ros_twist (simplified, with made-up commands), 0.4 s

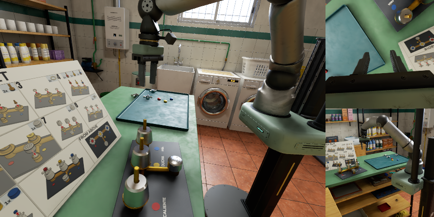R 612 113 1080, 0 1 -100, 58 81 0, 46. Base. Camera 578 654 1210, -5 -92 -39, -100 2 8

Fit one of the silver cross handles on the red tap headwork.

twist: {linear: {x: 0.011, y: -0.266, z: -0.068}, angular: {x: -0.01, y: 0.01, z: -0.08}}
gripper: {position: 0.046}
cmd_vel: {linear: {x: 0.000, y: 0.000}, angular: {z: 0.000}}
